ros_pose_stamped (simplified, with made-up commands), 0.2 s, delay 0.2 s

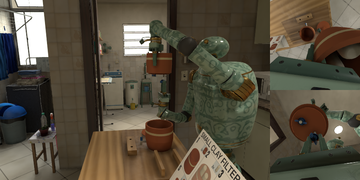R 357 -105 371, -1 -2 100, -2 100 2, 25. L 420 -58 491, 3 5 -100, -48 -87 -5, 10. Base. Camera 635 1065 540, -8 -98 -18, -100 8 -2
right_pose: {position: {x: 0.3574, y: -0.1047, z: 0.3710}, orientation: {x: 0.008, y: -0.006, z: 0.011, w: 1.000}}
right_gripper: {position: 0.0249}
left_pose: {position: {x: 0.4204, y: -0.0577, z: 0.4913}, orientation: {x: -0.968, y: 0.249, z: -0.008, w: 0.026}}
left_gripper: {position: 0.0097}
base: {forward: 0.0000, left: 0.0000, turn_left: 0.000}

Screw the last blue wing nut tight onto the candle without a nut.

right_pose: {position: {x: 0.3557, y: -0.1042, z: 0.3742}, orientation: {x: 0.008, y: -0.006, z: 0.012, w: 1.000}}
right_gripper: {position: 0.0149}
left_pose: {position: {x: 0.4194, y: -0.0579, z: 0.4962}, orientation: {x: -0.969, y: 0.249, z: -0.004, w: 0.009}}
left_gripper: {position: 0.0000}
